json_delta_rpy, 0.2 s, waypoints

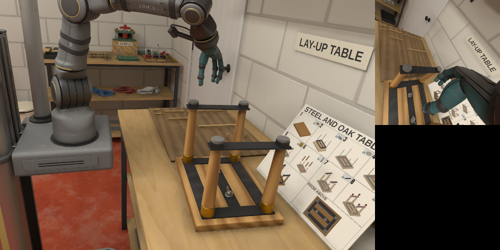R 441 -165 365, -2 -1 -100, 85 53 -3, 55, tips 13 5 105, 20 73 106, 5 73 105. Base. Camera 138 -910 571, 29 87 -40, 96 -28 9

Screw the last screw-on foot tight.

{"arm": {"position": {"x": -17.0, "y": 5.6, "z": 14.6}, "rotation": {"roll": 0.7, "pitch": -1.4, "yaw": -3.8}, "thumb": {"thumb_x": 0.0, "thumb_y": -0.2, "thumb_z": 0.0}, "index": {"index_x": 0.0, "index_y": 0.2, "index_z": 0.0}, "middle": {"middle_x": 0.0, "middle_y": 0.2, "middle_z": 0.0}}, "base": {"forward": 0.1, "left": 0.1, "turn_left": 0.0}}
